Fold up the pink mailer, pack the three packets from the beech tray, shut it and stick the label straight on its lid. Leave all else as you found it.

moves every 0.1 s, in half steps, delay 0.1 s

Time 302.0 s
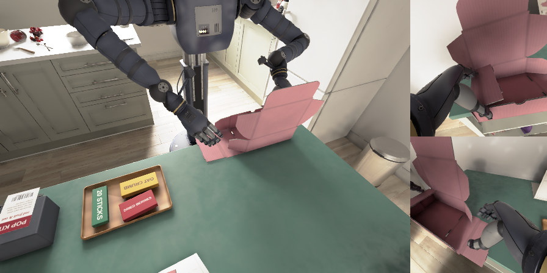C544 R504613382551581530551499414068t515506625i521588625m504589625r488590622l472592608e408528411 L571617411475588460450524583096t515512623i521395624m504393626r488393622l472396602e621586514

R581496546e546508476 Lm496516502
R596500534502502502500e573510466 Lm496516502
R602500528502504502500e583512466 Lm496516502
R602500524500504502500e589512471
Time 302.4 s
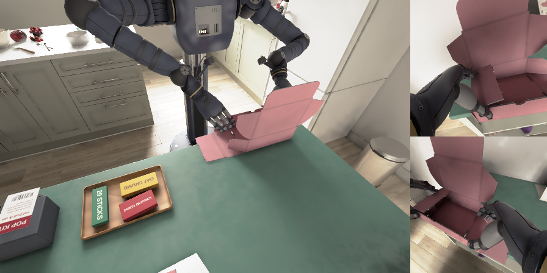C544 R519611394548583527548501413069t515505624i521589625m504589625r488589622l472592608e417529406 L571617410475588460450524583096t515512623i521395624m504393626r488393622l472396602e621585514

R603500520e596508475
R605498512e600504482
R604498510e597504490
R602496510e594504497
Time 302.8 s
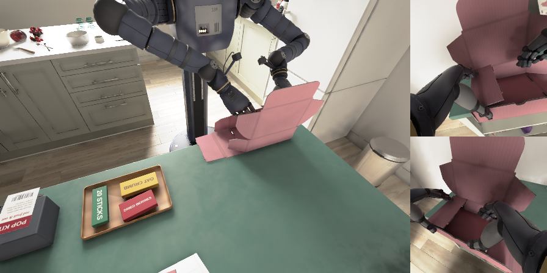C544 R541610399548584526547501412069t515505624i521589625m504589625r488589622l472592608e438531401 L571617410475588460450524583096t515513623i521395624m504394625r488393622l472396602e621585514

R595490513e590494505
R587484517e581488510
R557494511e554496508 Lm496515502
R518514499
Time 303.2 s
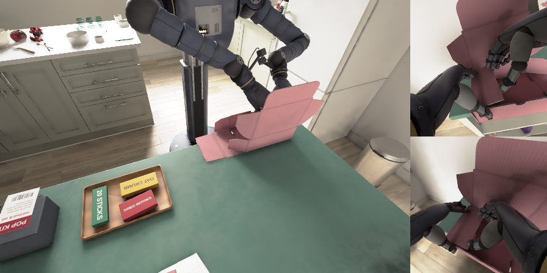C544 R562608403548584526547501412069t515505624i521589625m504589625r488589622l472592608e458529402 L571617410475588460450524583096t515513623i521395624m504393625r488393622l472396602e621586514

R495526492 Lm496515502
R491528491
R494522494 L500524502510500507500
Rr499501500 L502512504503502508500
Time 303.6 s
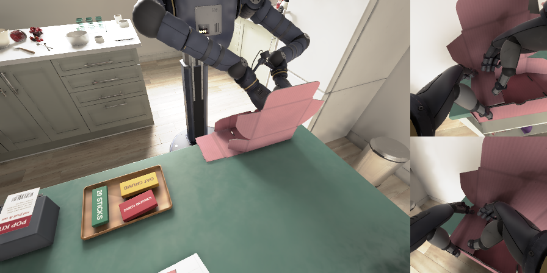C544 R564611404548584526547501412069t515505624i521589625m504589625r488589622l472592608e460533402 L571617410475588460450524583096t515513623i521395624m504393625r488393622l472396602e621586514

L508504505499504512500
L513500507494504520500m497515502
Rr497503500 L519504510492502525500m498512501
L525506512490502529500m498507500
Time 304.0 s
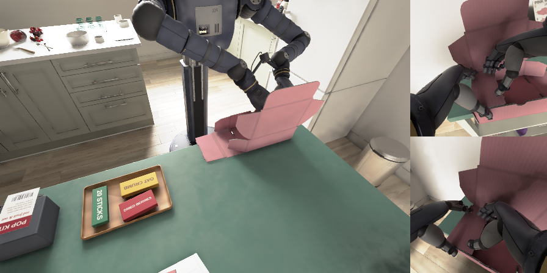C544 R564612403548584526547500412069t515505624i521589625m504589625r489588621l472592608e459534402 L572616411467584457451524584096t515513623i521395624m503400627r488393622l472396602e622584519

Rr497503500 L525512512490502531500m498503500
L525518510492500531500m497500499
Rr499501500 L516524505491500533500m498498500
Rr501499500 L508530501491500533500m497497500
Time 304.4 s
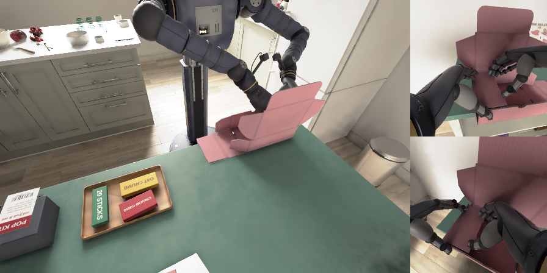C544 R564613403548584526547501412069t515505624i521589625m504589625r486591621l472592608e459534402 L575616413449570450449522583096t516513623i521395624m504403627r488393622l472396602e624581528

L500530498496500524500m496495500
L494528498501498514500t499498501m495494500
L492526495m494494500
Rr501499500 Lm493496500
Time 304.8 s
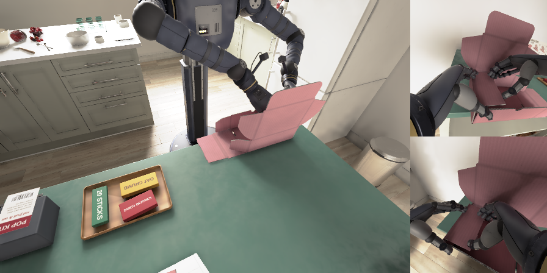C544 R563613404548584526547501412069t515505624i521589625m504589625r487591621l472592608e459534402 L575617413438556445446521582096t515513623i521395624m507398625r488393622l472396602e620586533

L498520498508500503500
Lm492500501
Rr501498500
L500518496m491501501
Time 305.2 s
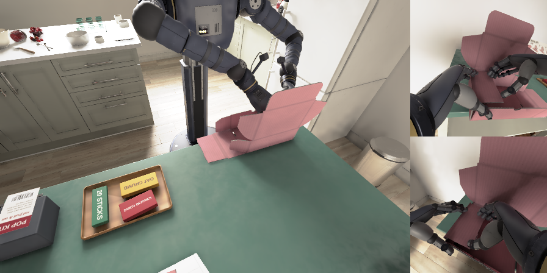C544 R563613403548584526547501412069t515505624i521589625m504589625r487591621l472592608e459534402 L574617413438556445446521582096t515512623i521395624m506393624r488393622l472396602e620587533

hold
R508504497 Lt501500500m491502501
R518504497r501499501 Lm491503501
R518504497 L502510498502500500500
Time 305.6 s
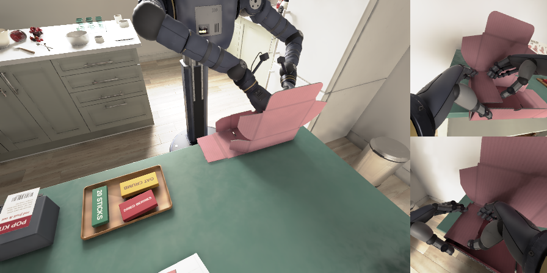C544 R564613403548584526547501412069t515505624i521589625m504589625r487589621l472592608e460534402 L574617413438556445446521582096t515512623i521395624m505392625r488393622l472396602e620587533

L506496500492502493500
Rr502502500 L512492503492502495500t500501500m494504502r501501499
L520496506500502500500m496504501r502501499
Rr501502500 L520508506508502505500m502500500
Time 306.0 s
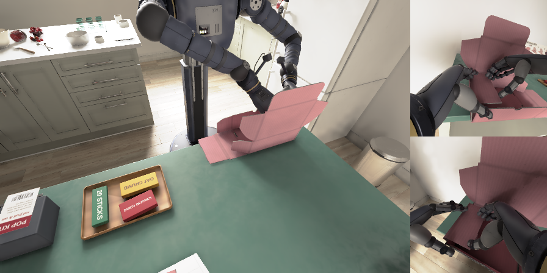C544 R566613403548584526547501412069t515505624i521589625m504589625r488588622l472592608e462534402 L576616413440555442447527580096t515512623i521395624m498394626r486393622l472396602e619588535

L516520503511500507500m504499499r502499500
R500502500 L506522498511500507500
Rr500502500 L494518496508500505500m503500500
L482512495506500504500m503502500
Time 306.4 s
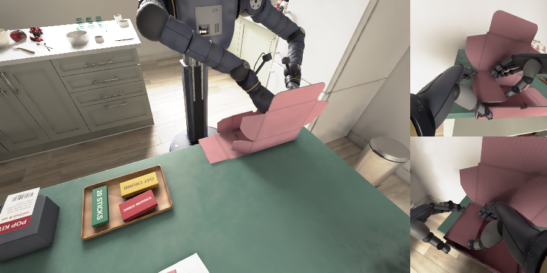C544 R566613403548584526547501412069t515505624i521589625m504589625r488589622l472592608e462534402 L580618413438557446447520582096t515513623i521395624m502392625r488393621l472396602e622583534

Rr500502499 L478504496
L480502498m504504501
Lm504506502
Lm505507502
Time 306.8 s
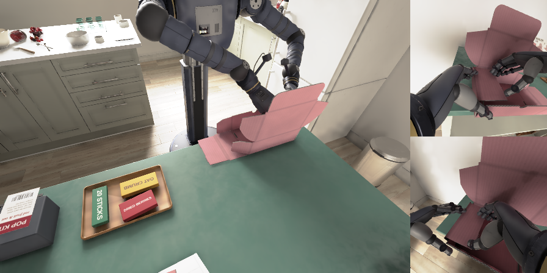C544 R565613403548584526546501411069t515505624i521589625m504589625r486590621l472592608e461534402 L578620413438557446445517582096t515513623i521393624m502389624r488393621l472396602e621585533

Rr503501501 Lm505508502
Lm505509502
R502506496500498498500m500501500 L488500497i500502501m505510502
R501512488r504501500 L487500493500504500500e503498488
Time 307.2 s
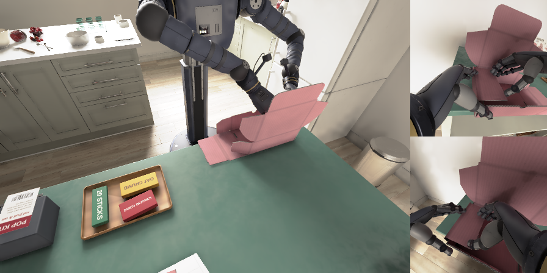C544 R565613403548584525546501411069t515505624i521589625m504589625r486590622l472592608e461534402 L578620413438557446445517581096t515512623i521393624m502390624r488393621l472396602e621585533

R505526488500500498500 L487500493500502500500m505511502e501500488
R508542497 L487498493m505511502e499502490
R514548503e506556498 L487498493i498501500e499504490
R518546501m500501501r501501500e504564500 L493500491498502500500i499500500e499504492
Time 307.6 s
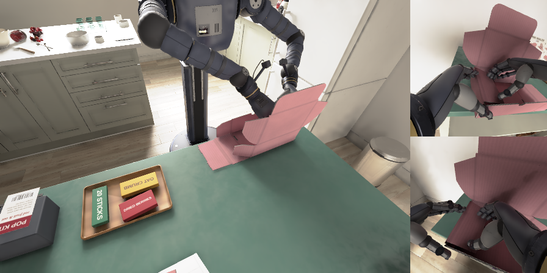C544 R566620401549584525545500411069t515505624i521589625m504589625r489590621l472592608e462539402 L576619411438557446444517581096t515512623i522395624m506397626r488393622l472396602e621586531

R516534499500498500500r499499500e504550502 Lm502504501
R514522499i500501500r498499500e508534505 L494498498500502500500m502502501
R514514501 Lm501501501
R514512501i501502500 Lm501500500
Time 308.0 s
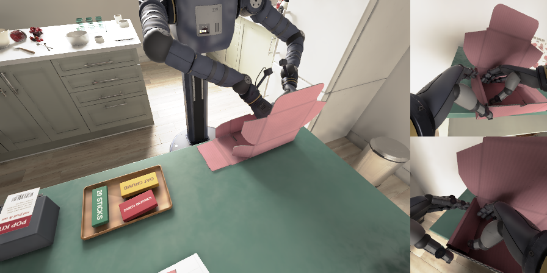C544 R570625401549584525546500411069t515505624i520588625m504590626r488590621l472592608e463550402 L576619410439557446444517581096t515513623i521395624m506398626r488393622l472396602e620586530

R516510503 L494502500m500499500
R518504505 L492502497m500499500
R519502510 L490500497
R521502512 L488502497m501501501
